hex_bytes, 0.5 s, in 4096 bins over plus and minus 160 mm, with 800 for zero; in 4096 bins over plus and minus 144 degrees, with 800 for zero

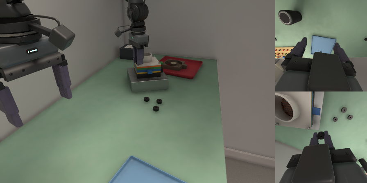R -2 280 777, -1 100 0, 48 0 -88, 24. L -186 184 281, 0 100 0, 54 0 84, 94. Base. Camera 453, -1 50 87, 100 2 0

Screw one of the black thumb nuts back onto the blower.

A2E30A6D78008035A6FFF800800800800800800000800800800
